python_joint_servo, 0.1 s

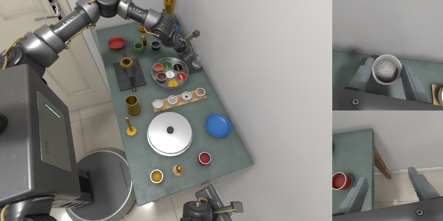R joints 92 59 -85 123 -72 -28 -38, 572 -339 996, 64 7 -77, 10 -99 0, 70. L joints 102 31 -122 77 -35 -11 -50, 768 286 946, 66 -8 -75, -12 -99 0, 49. Torso joints 705. Base. Camera 368 -295 1697, 17 42 -89, 94 -34 2
right.servo_j([1.611, 1.037, -1.475, 2.141, -1.263, -0.490, -0.660])
right.gripper.move(0.070)
left.servo_j([1.786, 0.550, -2.136, 1.349, -0.614, -0.200, -0.869])
left.gripper.move(0.049)
torso.move(0.705)
base.move(0.000, 0.000, 0.000)

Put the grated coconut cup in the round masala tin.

right.servo_j([1.612, 1.036, -1.475, 2.143, -1.265, -0.490, -0.657])
left.servo_j([1.872, 0.627, -2.114, 1.552, -0.720, -0.286, -0.765])
left.gripper.move(0.043)
